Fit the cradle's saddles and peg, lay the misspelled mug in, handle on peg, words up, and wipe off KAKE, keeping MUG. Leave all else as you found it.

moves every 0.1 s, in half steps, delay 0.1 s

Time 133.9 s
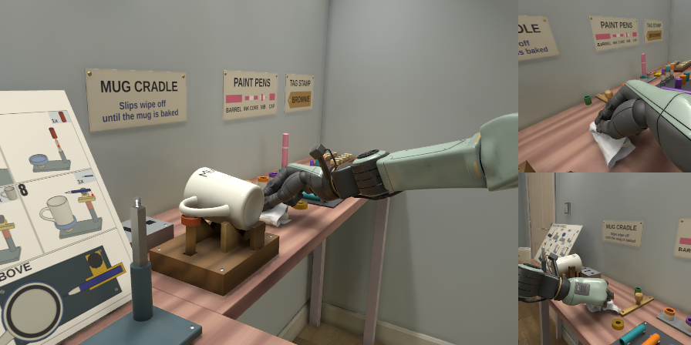C514 R504565453423563508493480598000t520548650i530557649m508563652r486551567e585503348

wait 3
Rt500511496i499498499m500493496r500500501
Rt500503498i501505501m500500497r500498505
Rt500493499i501514501m500510498r500498506
Rt500490499i501519502m499513499r500497509
Rt500488500i500509499m500513500r500498508
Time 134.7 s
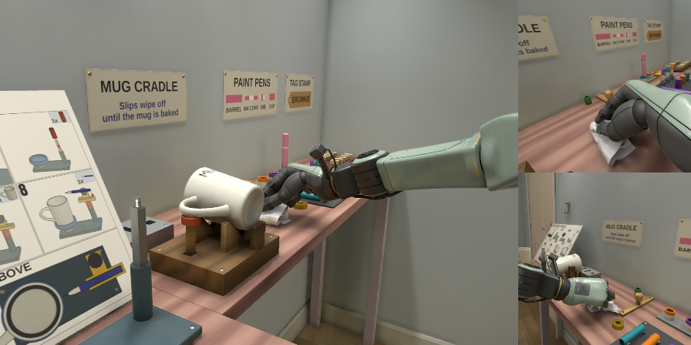C514 R504565453423563508493480598007t520543649i531567651m508570650r487549573e585503348

Rt500493500i500508499m500506500r500499506
Rt500498500
Rm500499500
Rt500499500i500504500m500501500
R500498500t500495500i500506500m500505500
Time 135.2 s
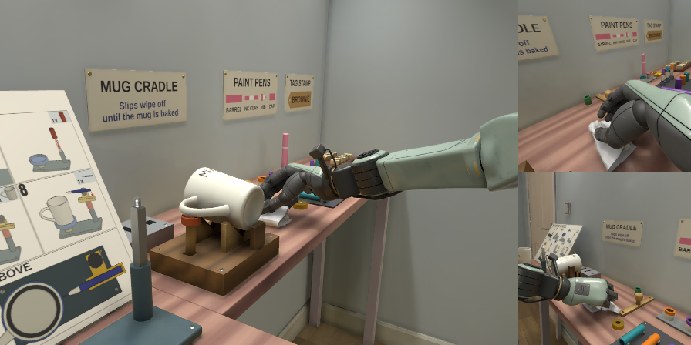C514 R504565453423563508493480598021t520536649i531576650m508576650r487548579e585503348

R502492499t500491500i500509500m500508500
R502486499t500489500i500510500m500510500
R504478499t500489500i500511500m500511500
R508466498t500489500i500511500m500511500
R517454495t500491500i500508500m500508500
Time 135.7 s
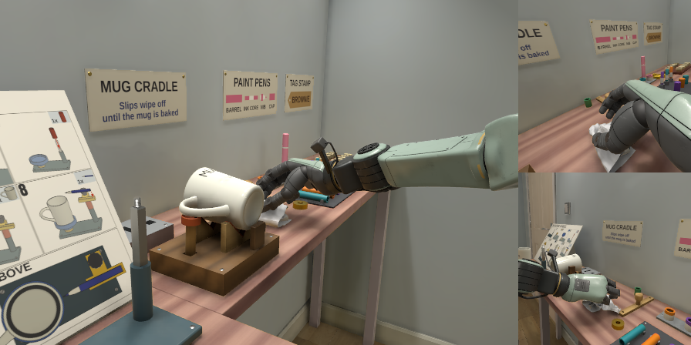C514 R505560453423563508493480598050t520522649i531591650m508591650r487548579e586505346

R526444489t500495500
R534438479501500502500m500502500
R541436468
R544438463
R542444464
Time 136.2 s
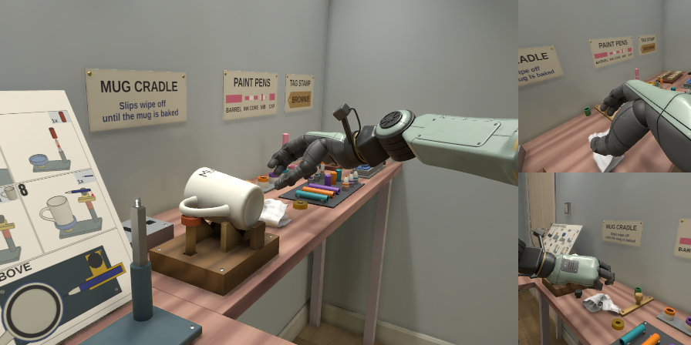C514 R515544447423563508494480598060t520517649i531595650m508596650r487548579e593508333

R534456470
R522470480
R511484489
hold
hold
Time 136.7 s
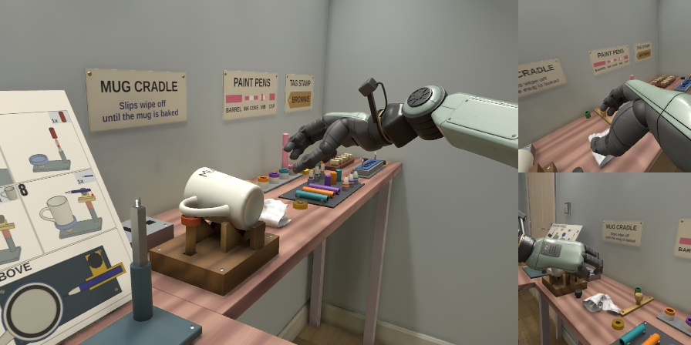C514 R520536442423563508494480598060t520517649i531595650m508596650r487548579e596509327

hold
hold
hold
hold
hold
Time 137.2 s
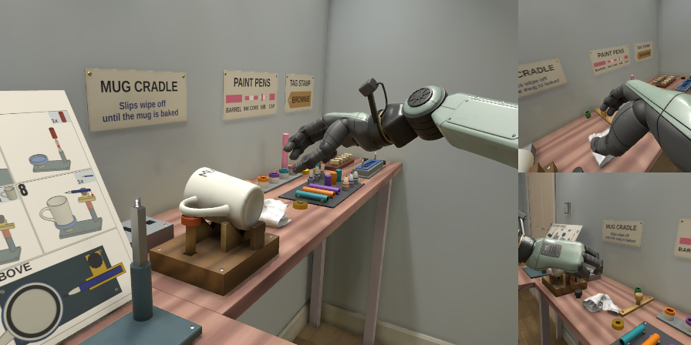C514 R520537442423563508494480598060t520517649i531595650m508596650r487548579e596509327

hold
hold
hold
hold
hold
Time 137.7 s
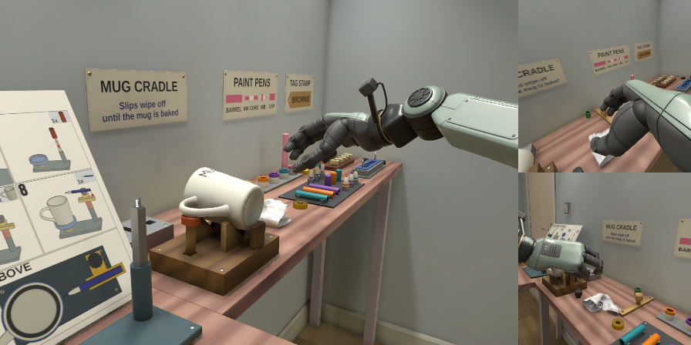C514 R520537442423563508494480598060t520517649i531595650m508596650r487548579e596509327

done
